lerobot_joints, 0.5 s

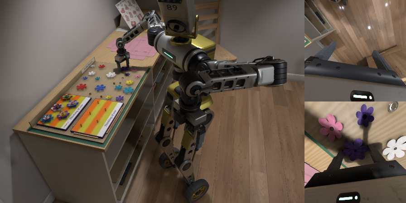R joints 87 122 -122 97 -93 57 -133, 117 -602 27, 0 0 -100, 94 33 -1, 75. L joints 12 115 0 108 117 -94 16, 323 429 349, 0 0 -100, 0 100 0, 110. Torso joints 466. Base. Camera 690 855 949, -37 -68 -63, -86 51 -4
{"right_j1.pos": 87.5, "right_j2.pos": 121.6, "right_j3.pos": -121.5, "right_j4.pos": 96.8, "right_j5.pos": -93.3, "right_j6.pos": 56.6, "right_j7.pos": -133.4, "right_grip.pos": 68, "left_j1.pos": 12.2, "left_j2.pos": 115.0, "left_j3.pos": 0.1, "left_j4.pos": 107.9, "left_j5.pos": 117.3, "left_j6.pos": -94.3, "left_j7.pos": 16.4, "left_grip.pos": 100, "t1.pos": 465.9, "forward.pos": 0.0, "left.pos": 0.0, "turn_left.pos": 0.0}

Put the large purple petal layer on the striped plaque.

{"right_j1.pos": 85.5, "right_j2.pos": 124.3, "right_j3.pos": -113.5, "right_j4.pos": 102.7, "right_j5.pos": -94.0, "right_j6.pos": 63.1, "right_j7.pos": -128.9, "right_grip.pos": 68, "left_j1.pos": 12.0, "left_j2.pos": 115.1, "left_j3.pos": 0.3, "left_j4.pos": 107.8, "left_j5.pos": 117.4, "left_j6.pos": -94.3, "left_j7.pos": 16.4, "left_grip.pos": 100, "t1.pos": 465.4, "forward.pos": -0.1, "left.pos": 0.0, "turn_left.pos": 0.0}
